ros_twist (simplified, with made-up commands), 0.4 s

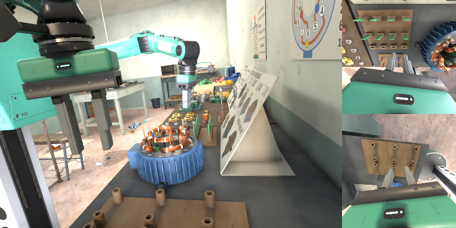R 568 -342 1032, 1 0 -100, -96 -26 -1, 32. L 617 207 964, -14 2 -99, -20 -98 1, 21. Base. Camera 749 -571 1122, -25 94 -23, 97 22 -13

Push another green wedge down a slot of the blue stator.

right_twist: {linear: {x: 0.000, y: 0.000, z: 0.000}, angular: {x: 0.00, y: 0.00, z: 0.00}}
right_gripper: {position: 0.032}
left_twist: {linear: {x: 0.064, y: 0.228, z: -0.065}, angular: {x: 0.02, y: -0.01, z: 0.30}}
left_gripper: {position: 0.021}
cmd_vel: {linear: {x: 0.000, y: 0.000}, angular: {z: 0.000}}
